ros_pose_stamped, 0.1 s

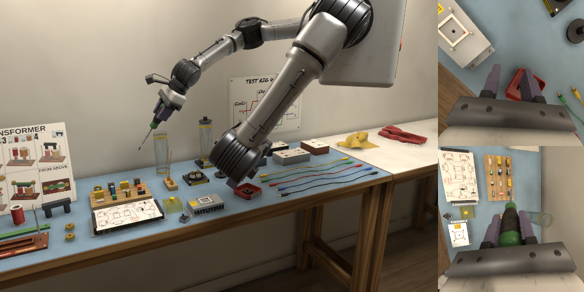R 629 87 1125, 53 23 -82, 77 -54 34, 29. L 369 37 891, 52 -6 -85, 0 -100 7, 38. Base. Camera -58 1043 1398, 41 -85 -32, -90 -43 -2
right_pose: {position: {x: 0.6289, y: 0.0870, z: 1.1253}, orientation: {x: 0.826, y: 0.477, z: 0.300, w: 0.034}}
right_gripper: {position: 0.0289}
left_pose: {position: {x: 0.3694, y: 0.0373, z: 0.8913}, orientation: {x: 0.963, y: 0.010, z: 0.268, w: 0.032}}
left_gripper: {position: 0.0377}
base: {forward: 0.0000, left: 0.0000, turn_left: 0.000}

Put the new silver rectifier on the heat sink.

right_pose: {position: {x: 0.6290, y: 0.0870, z: 1.1256}, orientation: {x: 0.826, y: 0.477, z: 0.300, w: 0.034}}
right_gripper: {position: 0.0000}
left_pose: {position: {x: 0.3915, y: 0.0841, z: 0.8927}, orientation: {x: 0.958, y: 0.184, z: 0.220, w: -0.026}}
left_gripper: {position: 0.0407}
base: {forward: -0.0001, left: -0.0001, turn_left: 0.000}
